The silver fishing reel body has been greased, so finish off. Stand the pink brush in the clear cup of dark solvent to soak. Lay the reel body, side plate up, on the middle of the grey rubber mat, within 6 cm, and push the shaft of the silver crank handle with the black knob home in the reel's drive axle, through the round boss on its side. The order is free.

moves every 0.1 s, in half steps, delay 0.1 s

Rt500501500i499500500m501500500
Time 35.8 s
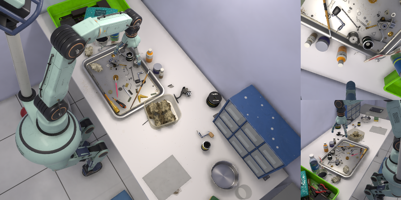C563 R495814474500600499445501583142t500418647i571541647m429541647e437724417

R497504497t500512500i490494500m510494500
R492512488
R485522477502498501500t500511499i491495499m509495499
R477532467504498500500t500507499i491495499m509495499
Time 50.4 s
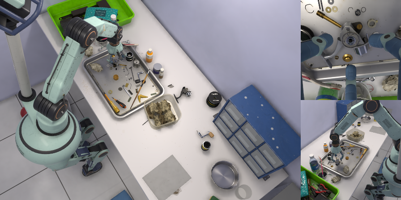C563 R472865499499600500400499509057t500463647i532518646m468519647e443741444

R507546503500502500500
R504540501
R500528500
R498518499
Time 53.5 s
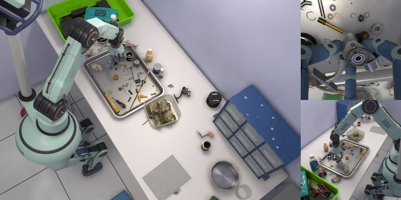C563 R474865497500600501401500515027t500480645i520512644m482510645e445741443

R534448425497534501500m513494494
R534452421499536502500
R536458420500536500500
R538464416498536499500
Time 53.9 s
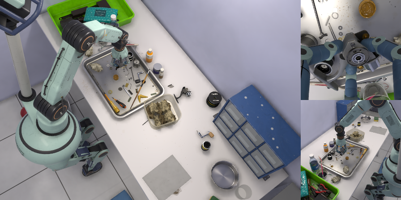C563 R480854482500600501407499538027t500481645i520512645m482511645e443732431

R538470416497536501500
R538478414497536501500
R539486412498536499500
R540492410500536500500
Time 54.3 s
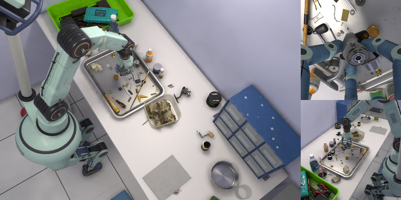C563 R488847463500600500421499562027t500481645i520512645m482511645e441726420

R541496409500536500500
R541498409498536499500
R541500409498536499500
R541500409498536499500
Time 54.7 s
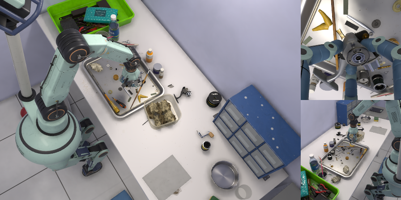C563 R497846444500600501441499581027t500481645i520512645m482511645e441724413

R541500409498536499500i487489494
R541500407498536499500
R541500407498536499500
R541500409498538499500
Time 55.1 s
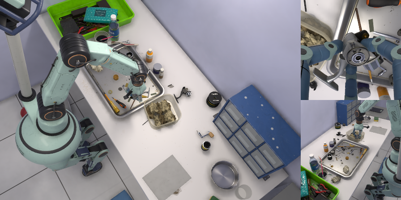C563 R506846423500600501465499594027t500480645i521512645m483511645e444724407

R541500409497538501500
R541500409497536501500
R541500409498536499500
R539500408498536499500
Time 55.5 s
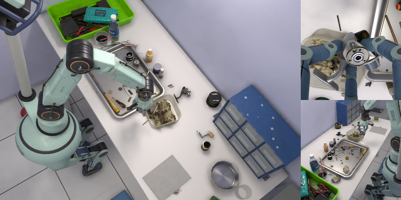C563 R514846403499600501493499600027t500480645i521512645m483511645e450726402

R541500409498536499500
R541502409498536499500
R540506410498536499500
R539512412498536499500
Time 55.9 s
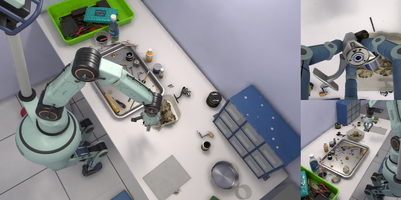C563 R523846383499600500521500598027t500480645i521512645m483511645e457730395

R537518412500536500500
R537522413500536500500
R538528414498536499500
R537534418498536499500
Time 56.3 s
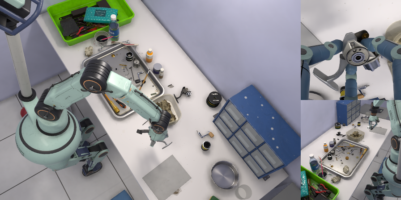C563 R531850364499600501547500588027t500480645i521512645m483511645e466736386

R536540420499536497500t501511495i488489494m512493494
R534542421499536497500
R534546419498536499500
R534548421498536499500
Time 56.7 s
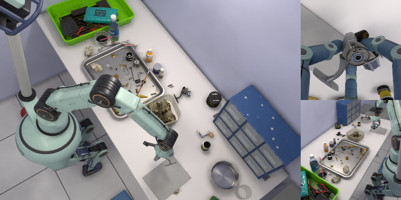C563 R539858346500600501569500572026t500480645i521511645m483510645e475747376

R533550423498536499500
R529546432499530497500
R520540456501520498500
R511532478498510499500
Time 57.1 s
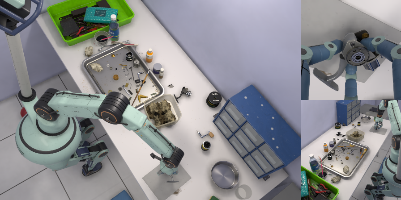C563 R546869329499600500585500552026t500480645i521511645m483510645e482761365

R505526493498504499500
R502520501
R500514500
R499508502
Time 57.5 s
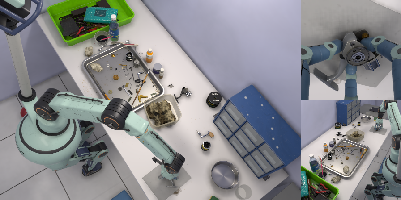C563 R547875326499600500588500547026t500480645i521511645m483510645e484766363

R499506502
Rt501512494m511494494
hold
hold
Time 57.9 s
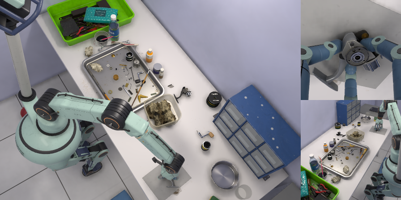C563 R547876326500600500588500548026t500480645i521511644m483510645e484766363

R500502500t500507497i493493497m507496497
R500500500t500501500i499499500m501499500
Rt500498500i501501500m498501500
Rt500496500i503502500m497502500
Rt500491500i507504501m492505500
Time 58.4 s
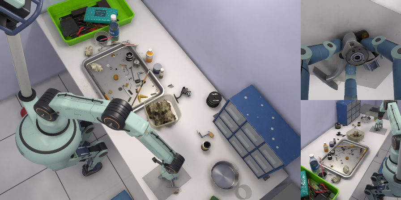C563 R547876326500600500588500548029t500478646i521512645m481510646e484766363

Rt500489500i510506501m490506500
Rt500492501i512507502m492505501
Ri511506502m496503501
Ri510505502
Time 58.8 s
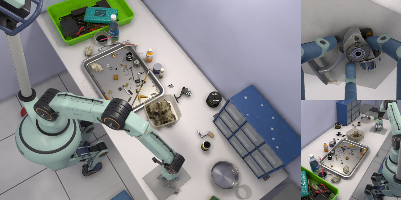C563 R547876326500600500588500548048t500468646i528516645m473515646e484766363

hold
Ri506503501
hold
Ri502501500
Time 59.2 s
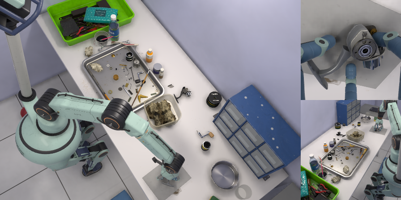C563 R547876326500600500588500548056t500467647i536521647m471517646e484766363

Ri500500501
Ri499499500
R500500500i498498500
Ri497498500
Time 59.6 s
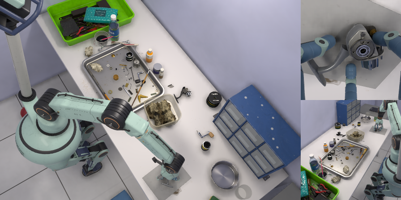C563 R547876326500600500588500548056t500467647i536521647m471517646e484766363

Ri497498500
Ri496498500
hold
Ri496498500
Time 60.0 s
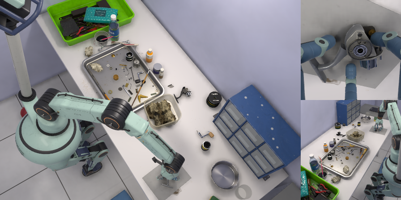C563 R547875326500600500588500548055t500467647i534519647m471517646e484766363

hold
hold
Ri498499499
hold
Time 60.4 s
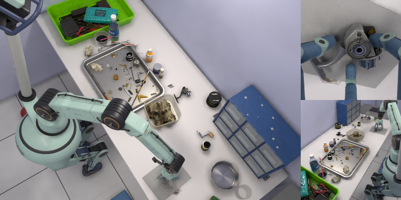C563 R547875326500600500588500548052t500467647i531518647m471517646e484766363

hold
hold
R500498500t500498500i502501501m499501500
R500496500t500496500i505503501m496502500
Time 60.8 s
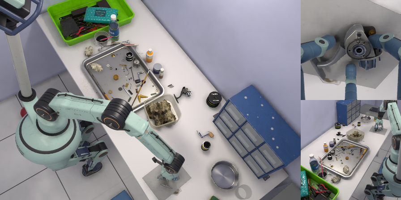C563 R547876326500600500588500548051t500467647i530517646m471517646e484766363

R499496502t500496500i506504501
R500498504t500495500i508505500m495502500
R500498504i507504500m497502500
R500498504i506503500
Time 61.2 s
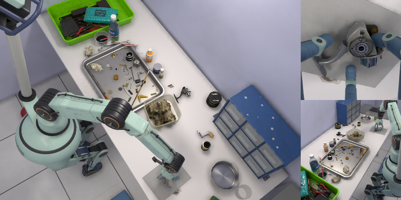C563 R547875327500600500588500548061t500463647i535520647m468519647e484765363

Ri504502500
hold
hold
hold
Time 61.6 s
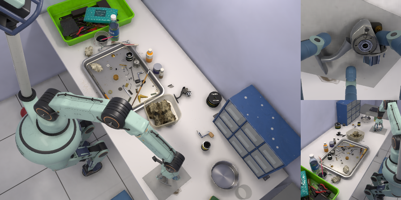C563 R547875327500600500588500548067t500460647i539523647m466520647e484765364

Ri501500500
R502500501500494500500
R506500500500482500500i500499500
R510502502503474499500
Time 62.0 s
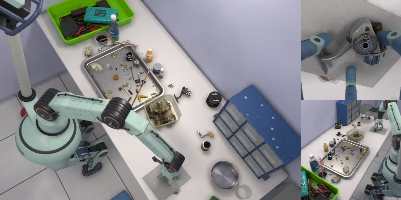C563 R548875327500600500586500551067t500460647i540523647m466520647e484765364

R511504500508472497500i499499500
R508504497508480497500t500497500i502501500m497501500
R504502495
R502500494501498498500t500494500i505503500m495503500
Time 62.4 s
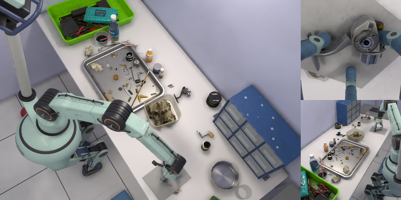C563 R550875327501600504576497565069t500459647i540523647m465520647e485768362

R500500494t500496500i505503500
R500502494500500500500t500494500i507505500m495503500
R500502494i506504499m496502500
R501500492t500492500i508505499m494503500
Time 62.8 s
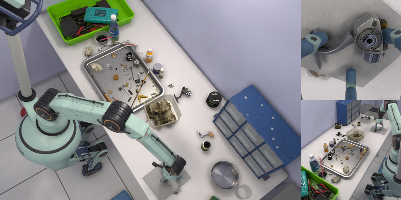C563 R550876326501600504576496565079t500455647i545525647m460523647e485768361

R501500492t500491500i507505499m496502500
R502500494i504503500
Rt500495500i496498501
Rt500498500i493496501
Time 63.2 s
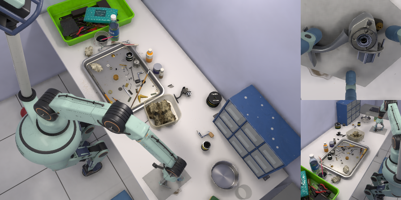C563 R550876324501600504576496565093t500447647i552530646m456525647e485769360

hold
Ri498499500m502499500
R499496502t500508499i492495499m509495499
R500486506t500515499i485491499m516491498
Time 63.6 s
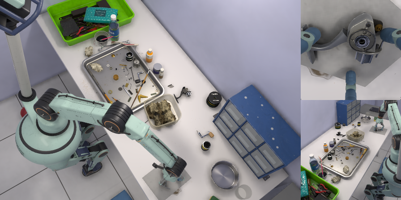C563 R550875325501600504576496565089t500446647i546527647m456525647e485769360

R499468513t500503500i496498500m501500500
R498448516t500496501i504503501m492505501
R493438529500502500500t500495500i506504500m491505501
R485438554499506502500t500499500i503502500
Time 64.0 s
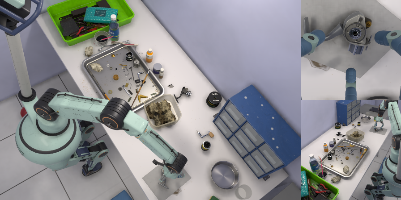C563 R550867327502600504576496565080t500450647i541524647m459524647e483764362

R480442578499508502500t500503500i495497500m505497500
R478446588499508502500t500508500i489493499m512493499
R475452591501508503500t500505500i496497500m504498500
R475460591501508503500t500506499i495497499m505497499
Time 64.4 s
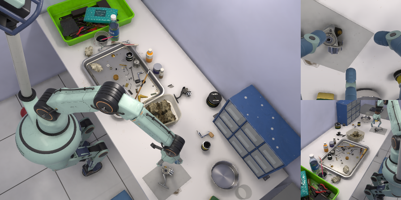C563 R546855344502600503580497560069t500455647i536521646m464521646e477750373

R475466595500508500500t500503500i501500500m499501500
R476474598500508500500t500503500i496498500m504497500
R475484600501508503500t500503501i499499501m501499501
R475492602501508503500t500504499i494497499m506497499
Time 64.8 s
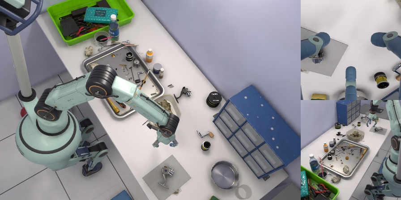C563 R540848365502600502583497555063t500459646i534519646m466519646e470740385

R475498602501508503500t500504500i498499500m502499500
R474500604501508503500t500505499i494497499m506497499
R474500604500510500500t500503501i499499501m501499501
R474498604500510500500t500504499i495497499m505497499
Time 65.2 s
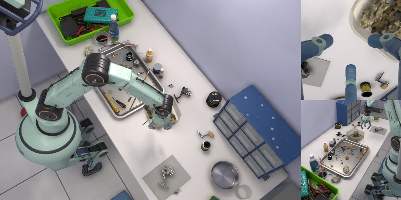C563 R535847388501600502587498549053t500464646i530517646m470517646e464735395

R471500605502508501500t500503501i499499501m501499501
R474500604502508501500t500504499i495497499m506497499
R474500604501508503500t500503501i498499501m502499501
R474500604501508503500t500503499i496498499m504498499
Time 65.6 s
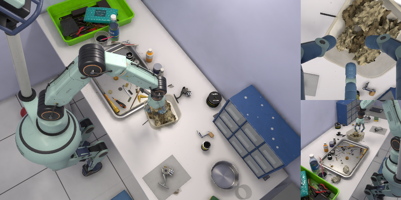C563 R529847411501600501590498543045t500468646i526515646m474515646e459732404

R474500604502508501500t500507498i491495497m508495497
R472500603500508500500t500502500i498499500m502499500
R473502601499508502500t500504500i495497499m505497499
R475506602501508503500t500498501i502501501m498501501
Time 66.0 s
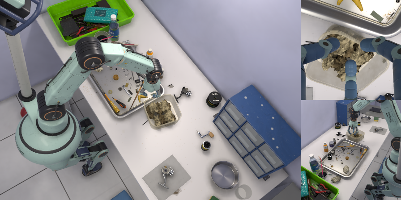C563 R523847434501600500593499538034t500473645i521512645m479512645e456732412

R475514602502508501500t500503499i496498499m504497499
R473522599502508501500t500502501i501501502m499500502
R475530595502508501500t500504499i496498499m504498499
R476538594500508500500t500508497i490494496m510494496
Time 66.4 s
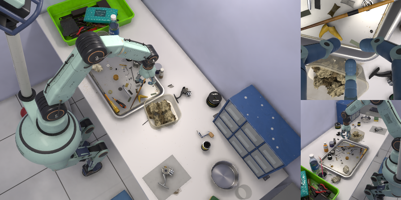C563 R517851456500600500595500532031t500475646i520512646m480511646e457735420

R476542592500508500500t500500501i501501501m499501501
R478544588502508501500i504502502
R482538572502508501500
R488526547
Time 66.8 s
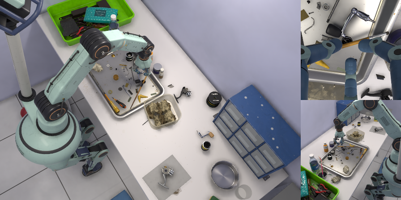C563 R513860475500600500597500526029t500476646i519511646m481511646e459743431

R492514525
hold
R501500503
R502498501500502500500
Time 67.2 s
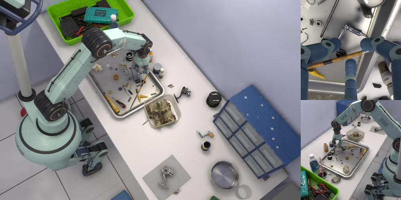C563 R511863480500600500597500525032t500476647i521512646m479512647e460746436

hold
hold
R495508502500504500500
R491518505500510500500
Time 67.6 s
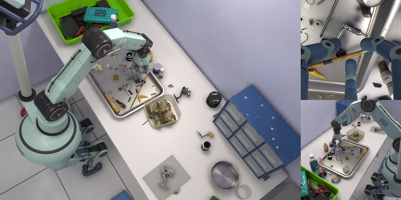C563 R511863480500600500597500523032t500476647i521512646m479512647e460746436

R488528508500516500500
R487536510500518500500
R491536507500514500500
R495532502
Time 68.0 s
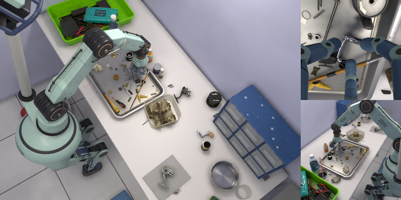C563 R509869482500600500599500512032t500476647i521512646m479512647e461749438

R498530499
R500526500
R500520500
R500512500
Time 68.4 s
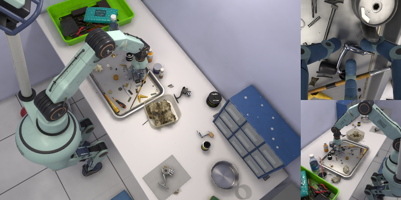C563 R509876482500600500599500511032t500476647i521512646m479512647e463752440

hold
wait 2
R499500497t500503499i497499499m504498499
Rt500507498i493496498m508496497
R497500492500496500500t500505500i496498500m504498500
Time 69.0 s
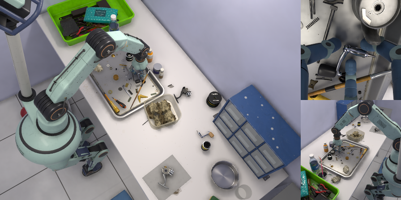C563 R508877482500600500599500511031t500476647i521512646m480512647e463753440

R494500489500490500500t500501500i499499500m502499500
R493498484500480500500t500505498i493496497m507496497
R497500481500470500500t500511495i486492493m514491492
R498500484500466500500t500499501i502501501m498501501
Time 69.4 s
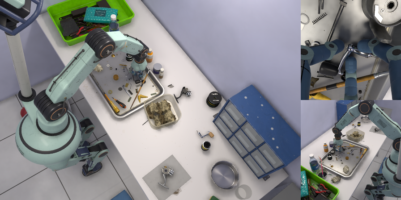C563 R507876480500600500598500519020t500481646i516509645m485509646e462751439

R497500490500464500500t500499501i501500501m499500501
R497502497500470500500t500493504i508505505m492505505
R498504499500480500500t500497501i504502502m495503502
R499504504500490500500m496502502
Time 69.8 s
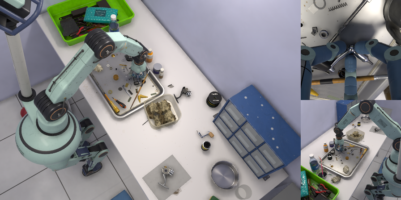C563 R507877477500600500590500543016t500483646i514508645m487507645e462750438

R500502506500496500500m499501500
hold
hold
R500502500
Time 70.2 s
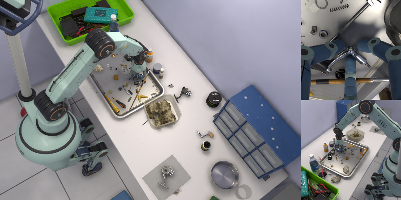C563 R507877478500600500588500547022t500481646i517509646m484509646e462751438

Rm499502500
Rt500504500i496498500m503499500
hold
Rt500504500
